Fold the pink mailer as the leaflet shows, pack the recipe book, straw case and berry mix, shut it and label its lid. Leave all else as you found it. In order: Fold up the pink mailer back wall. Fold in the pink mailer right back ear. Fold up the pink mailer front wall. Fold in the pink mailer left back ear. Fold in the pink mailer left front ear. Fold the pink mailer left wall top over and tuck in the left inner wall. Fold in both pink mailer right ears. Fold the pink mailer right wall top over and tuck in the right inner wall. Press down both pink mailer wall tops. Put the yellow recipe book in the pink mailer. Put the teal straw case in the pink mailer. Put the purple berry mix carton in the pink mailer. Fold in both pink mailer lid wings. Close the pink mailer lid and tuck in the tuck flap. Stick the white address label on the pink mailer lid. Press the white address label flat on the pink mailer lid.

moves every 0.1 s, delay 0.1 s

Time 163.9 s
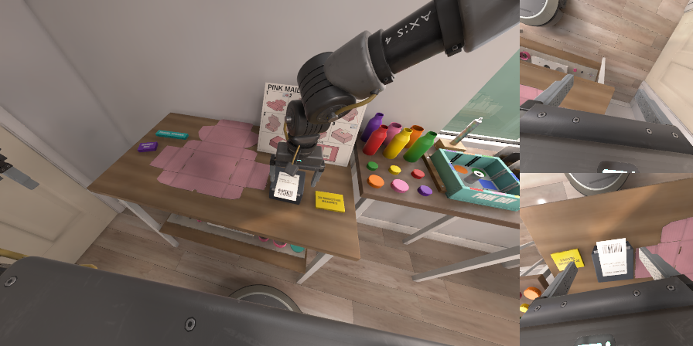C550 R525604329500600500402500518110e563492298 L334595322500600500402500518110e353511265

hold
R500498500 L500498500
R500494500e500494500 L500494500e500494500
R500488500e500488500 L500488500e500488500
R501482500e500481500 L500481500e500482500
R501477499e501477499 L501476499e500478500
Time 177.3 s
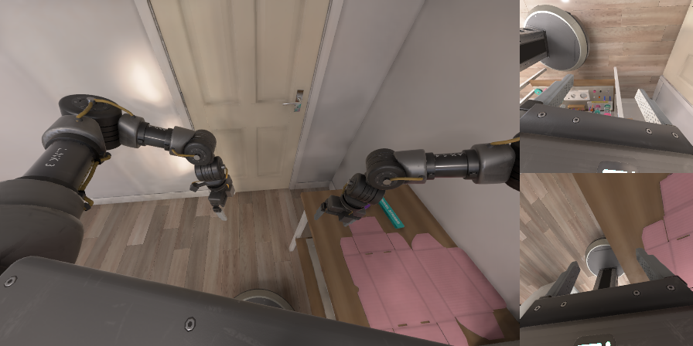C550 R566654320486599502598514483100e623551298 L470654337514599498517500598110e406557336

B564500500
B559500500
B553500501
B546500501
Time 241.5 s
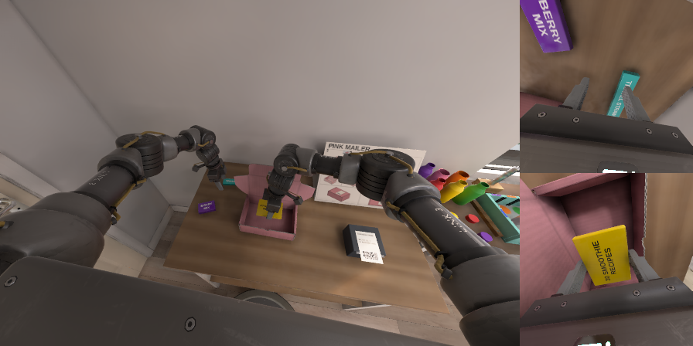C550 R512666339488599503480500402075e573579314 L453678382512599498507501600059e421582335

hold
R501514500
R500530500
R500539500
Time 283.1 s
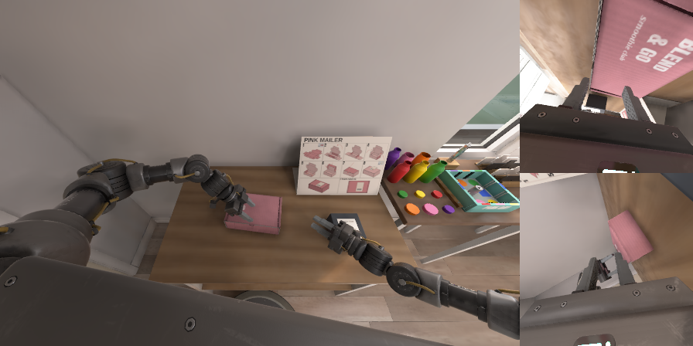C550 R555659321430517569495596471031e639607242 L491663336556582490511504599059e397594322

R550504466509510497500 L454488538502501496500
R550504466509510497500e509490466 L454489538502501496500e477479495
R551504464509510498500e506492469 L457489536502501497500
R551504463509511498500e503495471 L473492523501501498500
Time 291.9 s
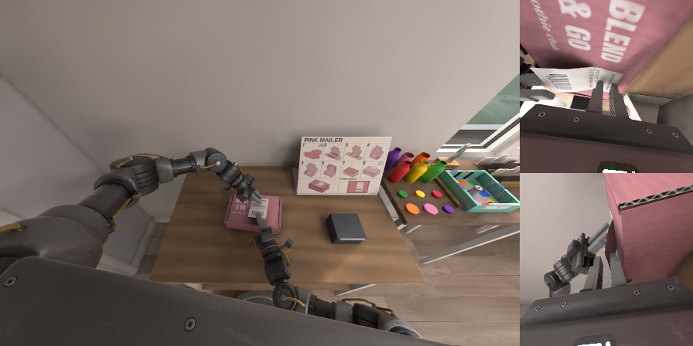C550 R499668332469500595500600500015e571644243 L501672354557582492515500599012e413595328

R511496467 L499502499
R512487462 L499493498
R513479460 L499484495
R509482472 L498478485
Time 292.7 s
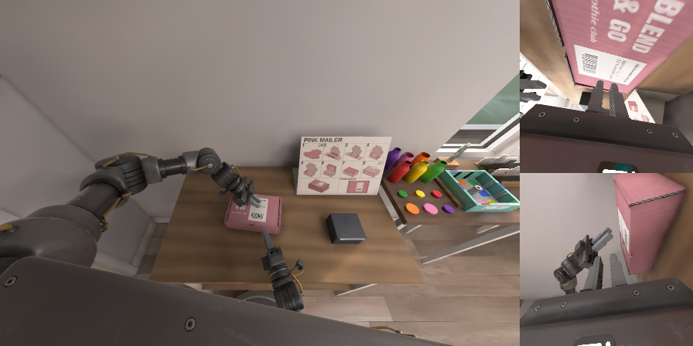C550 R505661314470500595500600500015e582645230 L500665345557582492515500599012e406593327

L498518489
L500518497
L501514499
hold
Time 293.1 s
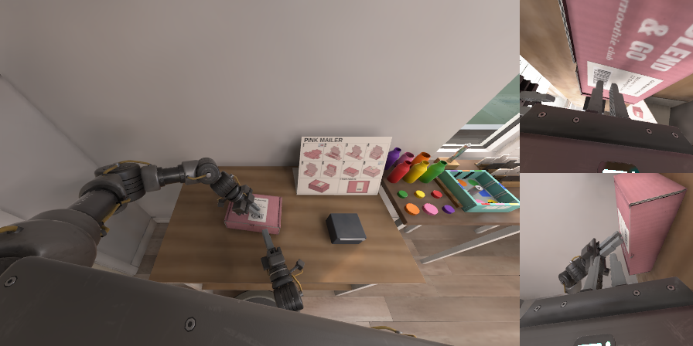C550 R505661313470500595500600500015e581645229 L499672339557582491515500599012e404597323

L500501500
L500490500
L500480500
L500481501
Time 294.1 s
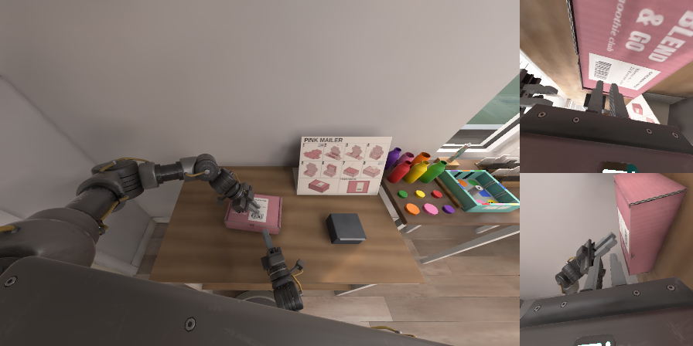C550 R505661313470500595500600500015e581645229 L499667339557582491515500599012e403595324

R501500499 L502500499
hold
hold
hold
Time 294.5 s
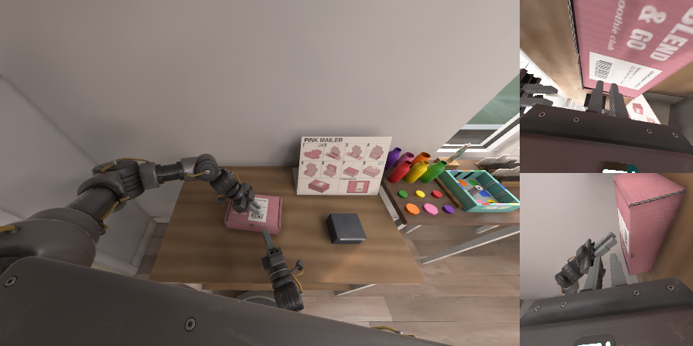C550 R505661313470500595500600500015e582645229 L499667338557582491515500599012e404595324

R505486484500500500540e511498495 L488481505500500500540
R510473468500500500540 L475463511500500500540
R513466458500500500540 L462456517500500499540
R513467459500500500540 L454462519500500499540
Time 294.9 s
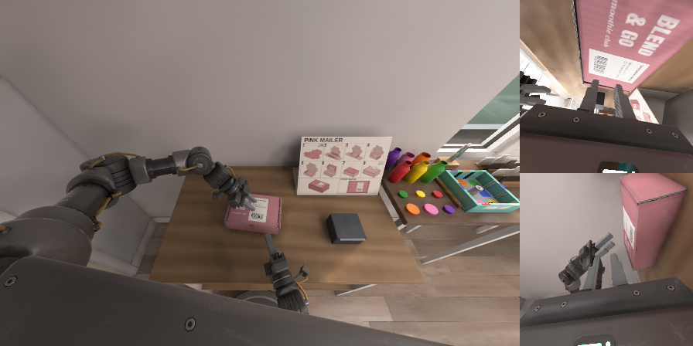C550 R507655305470500595500600500024e585644226 L493658341557582492515500599035e399591324

R509478472500500500539 L449467522500500499528
L451470522
L468481515e480480494
R500500501 L487492507
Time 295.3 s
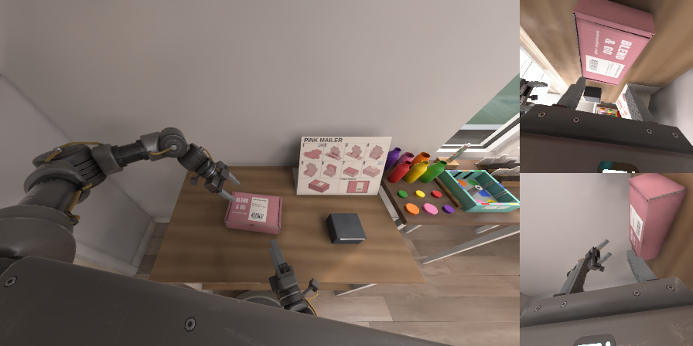C550 R510647297470501595500600499070e591643219 L474645350558581492515499599070e386580322

hold
hold
hold
hold
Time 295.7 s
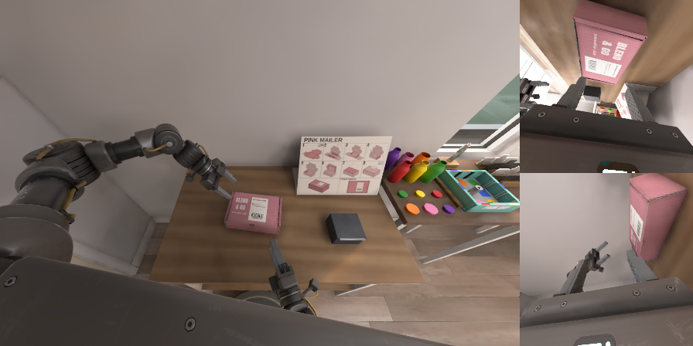C550 R510647297470500595500600500070e590643219 L473644350558581492515500599070e383577321

hold
hold
hold
hold
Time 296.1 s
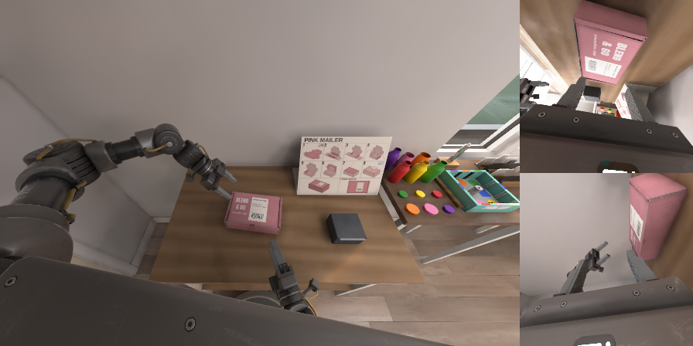C550 R510647297470500595500600500070e590643219 L473644350558581491515500599070e384577321

hold
hold
hold
hold
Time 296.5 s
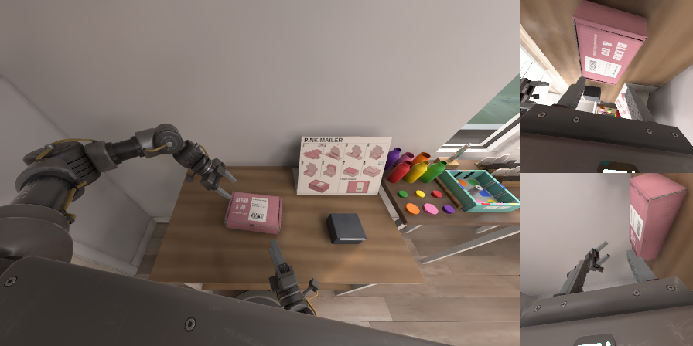C550 R510647297470500595500600500070e590643219 L473644350558581491515500599070e384577321

hold
hold
hold
hold
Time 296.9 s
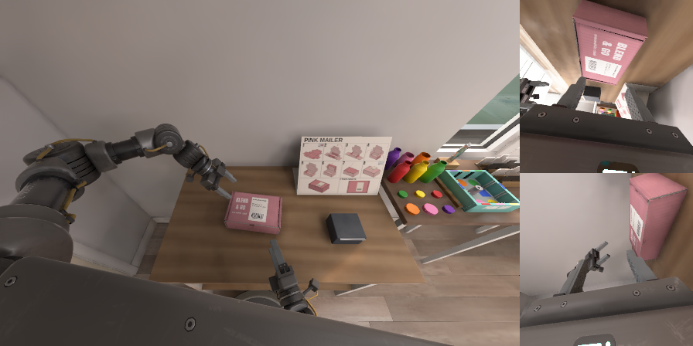C550 R510647297470500595500600500070e590643219 L473644350558581491515500599070e383577321

done
